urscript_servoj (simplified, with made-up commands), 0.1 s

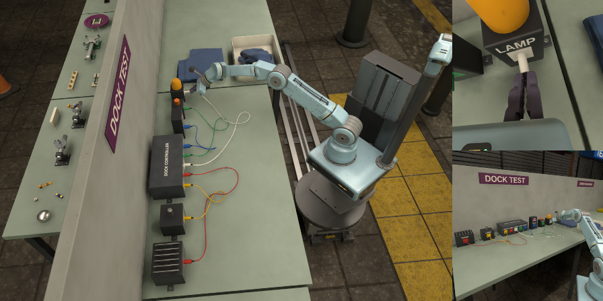R joints 70 58 10 49 22 35 120, 448 -722 53, 62 -48 -62, -62 -78 -1, 5. Torso joints 388. Base. Camera 1161 560 1297, -37 -52 -77, -78 62 -5
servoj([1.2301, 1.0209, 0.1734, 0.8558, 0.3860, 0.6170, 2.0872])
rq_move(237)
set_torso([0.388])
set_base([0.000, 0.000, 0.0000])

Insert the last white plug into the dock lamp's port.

servoj([1.2251, 1.0347, 0.1859, 0.8376, 0.3992, 0.5976, 2.0851])
rq_move(255)
set_base([0.000, 0.000, 0.0006])
